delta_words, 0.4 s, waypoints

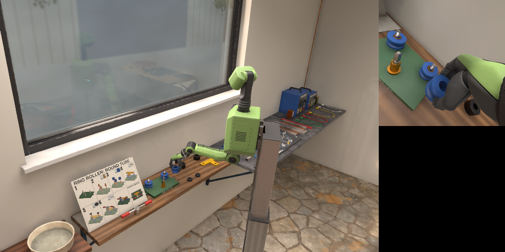R -43 1136 1843, 1 100 2, -87 0 49, 39, tips 15 19 124, 24 75 126, 6 72 125, -10 43 56. Base. Camera 1243, 2 40 92, 100 -5 0

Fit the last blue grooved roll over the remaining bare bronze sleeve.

R left 63 up 31 near 72 tipnear 1 ccw 12 tipleft 1 close 15t501513498i499492498m500497499r500500500 B500500500
